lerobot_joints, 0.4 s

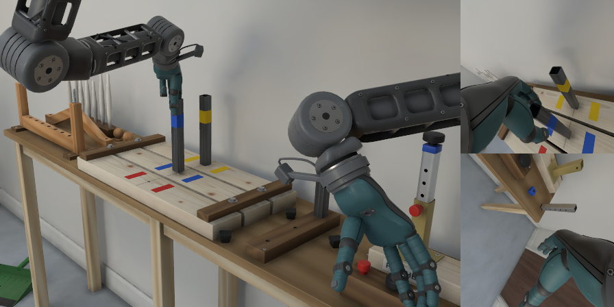R joints 0 44 -121 121 13 -104 154, -235 -246 197, -77 -11 -64, 45 -79 -41, 96, tips 15 -12 123, 21 106 124, 4 106 125, -13 107 122. L joints -10 26 -14 113 -1 -69 45, 452 282 221, -1 -2 -100, -94 -33 2, 43, tips 15 -18 124, 23 -76 125, 6 -76 125, -10 -41 66. Torso joints 610. Base. Camera -816 -216 565, 91 25 -33, 27 -96 1
{"right_j1.pos": -0.3, "right_j2.pos": 43.9, "right_j3.pos": -120.9, "right_j4.pos": 120.8, "right_j5.pos": 13.5, "right_j6.pos": -104.0, "right_j7.pos": 154.1, "right_grip.pos": 100, "right_thumb_x.pos": 15.0, "right_thumb_y.pos": -12.1, "right_thumb_z.pos": 123.1, "right_index_x.pos": 21.1, "right_index_y.pos": 105.7, "right_index_z.pos": 124.2, "right_middle_x.pos": 4.0, "right_middle_y.pos": 106.3, "right_middle_z.pos": 125.3, "right_ring_x.pos": -12.5, "right_ring_y.pos": 106.7, "right_ring_z.pos": 121.6, "left_j1.pos": -9.7, "left_j2.pos": 26.2, "left_j3.pos": -13.6, "left_j4.pos": 113.3, "left_j5.pos": -1.2, "left_j6.pos": -68.8, "left_j7.pos": 44.6, "left_grip.pos": 45, "left_thumb_x.pos": 15.0, "left_thumb_y.pos": -17.8, "left_thumb_z.pos": 124.5, "left_index_x.pos": 23.4, "left_index_y.pos": -75.9, "left_index_z.pos": 125.4, "left_middle_x.pos": 6.3, "left_middle_y.pos": -75.6, "left_middle_z.pos": 125.3, "left_ring_x.pos": -9.8, "left_ring_y.pos": -40.6, "left_ring_z.pos": 65.8, "t1.pos": 610.4, "forward.pos": 0.0, "left.pos": 0.0, "turn_left.pos": 0.0}

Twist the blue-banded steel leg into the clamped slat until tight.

{"right_j1.pos": -0.3, "right_j2.pos": 43.9, "right_j3.pos": -120.9, "right_j4.pos": 120.8, "right_j5.pos": 13.4, "right_j6.pos": -103.9, "right_j7.pos": 154.1, "right_grip.pos": 100, "right_thumb_x.pos": 14.9, "right_thumb_y.pos": -12.0, "right_thumb_z.pos": 123.1, "right_index_x.pos": 21.1, "right_index_y.pos": 105.6, "right_index_z.pos": 124.2, "right_middle_x.pos": 3.9, "right_middle_y.pos": 106.3, "right_middle_z.pos": 125.3, "right_ring_x.pos": -12.6, "right_ring_y.pos": 106.7, "right_ring_z.pos": 121.6, "left_j1.pos": -1.9, "left_j2.pos": 11.9, "left_j3.pos": -17.6, "left_j4.pos": 106.1, "left_j5.pos": -25.8, "left_j6.pos": -95.4, "left_j7.pos": 79.7, "left_grip.pos": 18, "left_thumb_x.pos": 14.9, "left_thumb_y.pos": -28.8, "left_thumb_z.pos": 124.4, "left_index_x.pos": 23.4, "left_index_y.pos": -64.0, "left_index_z.pos": 125.4, "left_middle_x.pos": 6.3, "left_middle_y.pos": -61.1, "left_middle_z.pos": 125.2, "left_ring_x.pos": -9.8, "left_ring_y.pos": -40.6, "left_ring_z.pos": 66.5, "t1.pos": 610.4, "forward.pos": 0.0, "left.pos": 0.0, "turn_left.pos": 0.0}
